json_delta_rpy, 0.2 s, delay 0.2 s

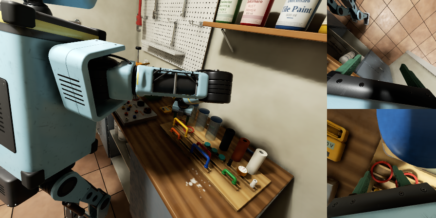R 467 -394 33, 21 2 -98, 7 -100 0, 62. L 254 448 200, 0 -1 -100, 0 100 -1, 110. Base. Camera -287 -562 538, 81 31 -50, 42 -90 12

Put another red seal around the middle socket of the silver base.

{"right": {"position": {"x": -0.3, "y": -0.1, "z": 7.1}, "grip": 0.43}}
